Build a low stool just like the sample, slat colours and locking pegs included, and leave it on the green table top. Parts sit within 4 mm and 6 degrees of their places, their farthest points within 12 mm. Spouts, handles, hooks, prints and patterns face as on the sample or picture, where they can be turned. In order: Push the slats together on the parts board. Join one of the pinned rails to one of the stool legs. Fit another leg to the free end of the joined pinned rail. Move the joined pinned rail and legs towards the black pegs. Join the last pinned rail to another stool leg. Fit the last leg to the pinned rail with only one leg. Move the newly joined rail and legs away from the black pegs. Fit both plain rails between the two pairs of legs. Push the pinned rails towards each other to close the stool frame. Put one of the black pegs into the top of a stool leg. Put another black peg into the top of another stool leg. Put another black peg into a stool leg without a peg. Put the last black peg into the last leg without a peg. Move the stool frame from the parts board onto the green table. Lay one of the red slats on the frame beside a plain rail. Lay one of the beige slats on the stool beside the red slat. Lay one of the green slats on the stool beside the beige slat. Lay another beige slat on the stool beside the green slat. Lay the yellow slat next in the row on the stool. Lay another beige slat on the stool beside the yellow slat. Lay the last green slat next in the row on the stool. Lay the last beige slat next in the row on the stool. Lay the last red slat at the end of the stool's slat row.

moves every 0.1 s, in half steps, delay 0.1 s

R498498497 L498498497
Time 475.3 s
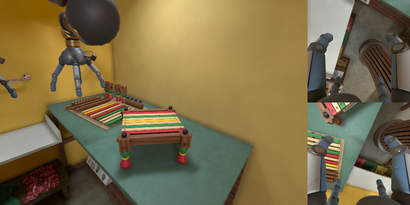C521 R412549431500600500409500459195t500390679i609500679m500609679r391500679e469486344 L318557404500600500591500541196t500610679i610500679m500390679r390500679e258500319

B502500498
B506499493
B512497486
B519495480
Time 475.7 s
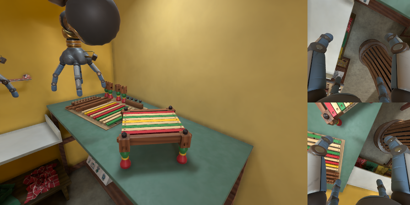C521 R414549432500600500408500461195t500390679i609500679m500609679r391500679e470486344 L320557407500600500592500539196t500610679i610500679m500390679r390500679e259500324

B525494474
B530493468
B534491462
B538490457
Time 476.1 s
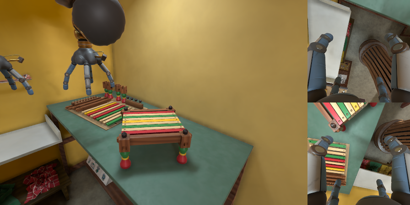C521 R426550439500600500404500471195t500390679i609500679m500609679r391500679e473486346 L330557424500600500596500529196t500610679i610500679m500390679r390500679e261500347

B542489453
B545488449
B547487447
B549486445
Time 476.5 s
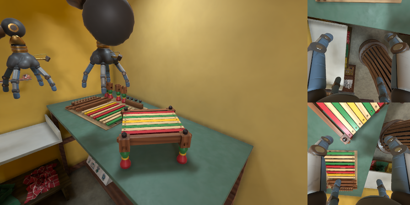C521 R447549446500600500401500486195t500390679i609500679m500609679r391500679e478486346 L349557446500600500599500514196t500610679i610500679m500390679r390500679e269500380

B551486444
B551486443
B550486444
B548486445
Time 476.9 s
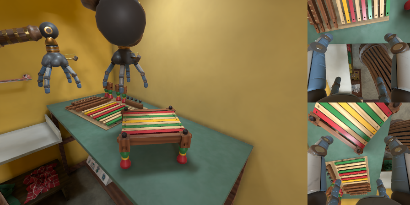C521 R471550450500600500400500503195t500390679i609500679m500609679r391500679e484486346 L375557467500600500600500497196t500610679i610500679m500390679r390500679e284500417

B546487448
B544488451
B541490454
B537491459
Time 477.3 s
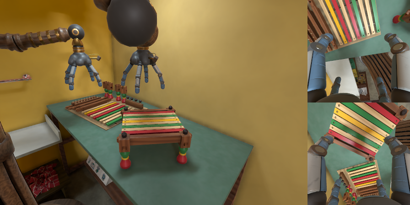C521 R493550450500600500402500519195t500390679i609500679m500609679r391500679e490486345 L400557482500600500598500481196t500610679i610500679m500390679r390500679e303500446

B532492464
B527493470
B522494475
B516496482
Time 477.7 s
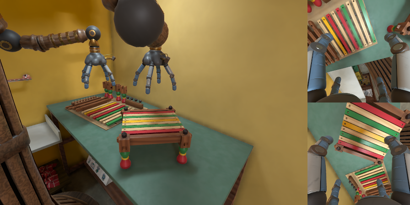C521 R506550448500600500404500528195t500390679i609500679m500609679r391500679e493486344 L417557489500600500596500472196t500610679i610500679m500390679r390500679e317500462

B510498488
hold
hold
hold
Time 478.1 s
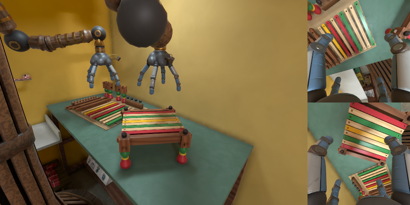C521 R509549447500600500405500530195t500390679i609500679m500609679r391500679e494486344 L421557490500600500595500470196t500610679i610500679m500390679r390500679e320500465

R499498498
hold
hold
L500500500
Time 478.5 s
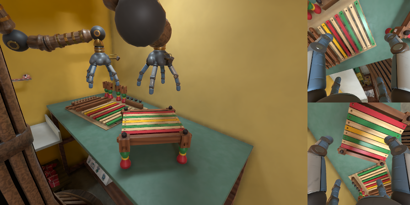C521 R509549447500600500405500530195t500390679i609500679m500609679r391500679e494486344 L421557490500600500595500470196t500610679i610500679m500390679r390500679e320500466

hold
hold
hold
hold
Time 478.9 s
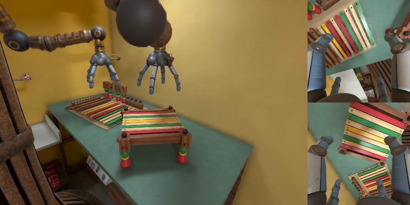C521 R509549447500600500405500530195t500390679i609500679m500609679r391500679e494486344 L421557490500600500595500470196t500610679i610500679m500390679r390500679e320500466

R496500497
R495504496500502500500
R493506492500504500500
R490508487498506501500e482512496
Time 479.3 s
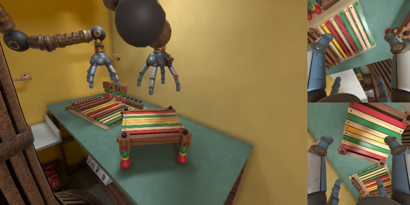C521 R508550447500600500405500532195t500390679i609500679m500609679r391500679e493486344 L421558490500600500595500470196t500610679i610500679m500390679r390500679e320500466

R489510484499506503500e475516496
R484514484499508503500e474516494
R484516484501508502500e469516494
R483516482501510502500e465520494
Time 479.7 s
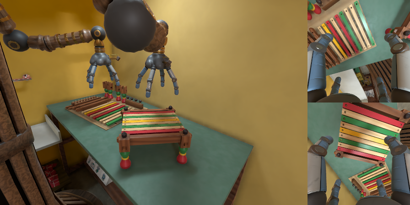C521 R506554443498600500407498537195t500390679i609500679m500609679r391500679e486490341 L421557490500600500595500470196t500610679i610500679m500390679r390500679e320500466

R480518481499512503500e461522496
R478518485499512503500e458522498
R476518486499512503500e454522500
R476518486499514503500e453524501
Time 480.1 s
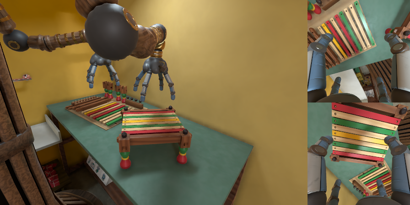C521 R502558440495600500411496546195t500390679i609500679m500609679r391500679e476494339 L421557490500600500595500470196t500610679i610500679m500390679r390500679e320500466

R475516491501514502500e450526505
R476514495501514502500e448526509
R476512498501516502500e446524514
R478510501502516503500e445524517
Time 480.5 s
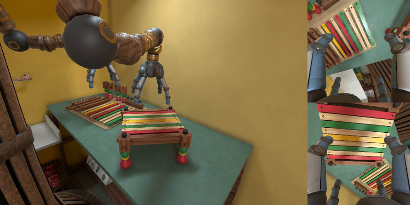C521 R497562439494600502417494556195t500390679i609500679m500609679r391500679e464500340 L421557490500600500595500470196t500610679i610500679m500390679r390500679e320500466

R480508504501516502500e447524520
R482504508503516501500e449522524
R484500513503516501500e451520527
R488498516503514501500e454520533
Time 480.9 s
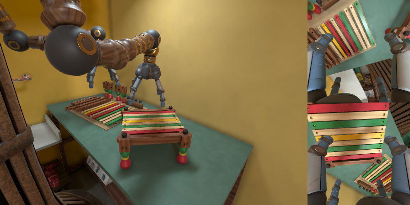C521 R493563441492600505425491566195t500390679i609500679m500609679r391500679e453504344 L421557490500600500595500470196t500610679i610500679m500390679r390500679e320500466

R494496517503514501500e458520535
R496494518504516500500e462518535
R500490521503514498500e465514536
R503488521503514498500e469512538
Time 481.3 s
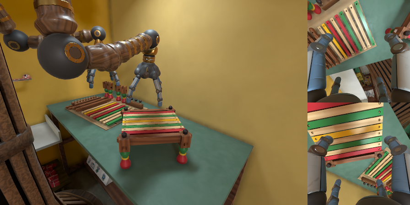C521 R493562446493599509433489574195t500390679i609500679m500609679r391500679e444508351 L421557490500600500595500470196t500610679i610500679m500390679r390500679e320500466

R504488520503514498500e473512538
R508486518503512498500e477512536
R510484517503512498500e481508536
R511486516503510498500e485506531
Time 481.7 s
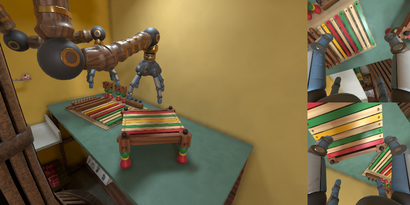C521 R495560450495599512441487580195t500390679i609500679m500609679r391500679e439510358 L421557490500600500595500470196t500610679i610500679m500390679r390500679e320500466

R511486515503510496500e489506529
R510486513503508496500e490506526
R510486510503508496500e493504524
R508488507502506499500e496502521
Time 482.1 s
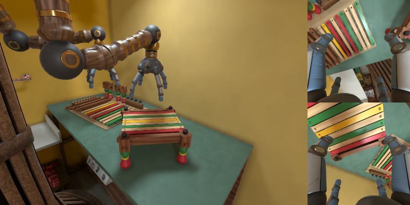C521 R498557454498599514446487583195t500390679i609500679m500609679r391500679e437511364 L421557490500600500595500470196t500610679i610500679m500390679r390500679e320500466

R506490506502504499500e496502518
R505494504e496502514
R501496502501502497500
hold
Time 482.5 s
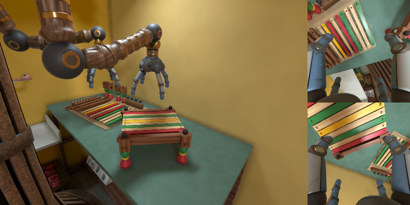C521 R500556455499599515448487585195t500390679i609500679m500609679r391500679e436511366 L421557490500600500595500470196t500610679i610500679m500390679r390500679e320500466

R496498497500500500500
hold
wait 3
R496496497
hold
